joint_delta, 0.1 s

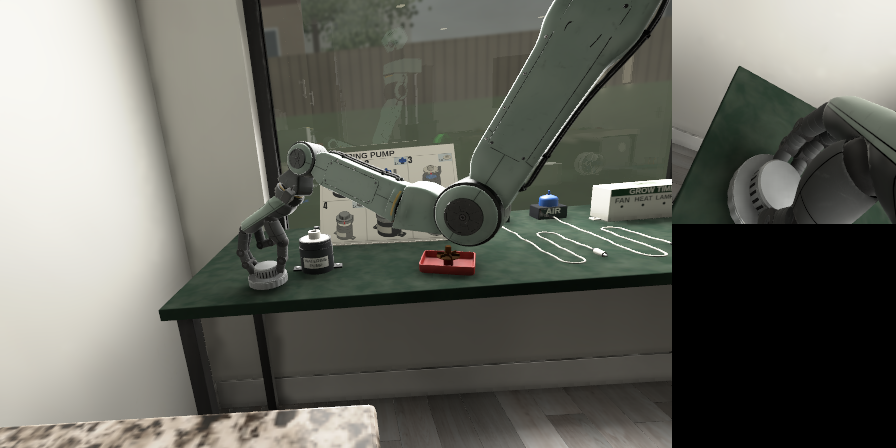R joints -4 23 89 12 -77 -18, 705 102 828, 0 0 -100, 92 40 0, 46, tips 20 23 148, 30 89 150, 7 88 149, -13 49 75. Torso joints 615. Base. Camera 83 564 1104, 63 -73 -25, -77 -63 -9

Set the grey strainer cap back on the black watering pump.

R517527514553438423485t503538488i498479495m500481493r500500498 B500500500
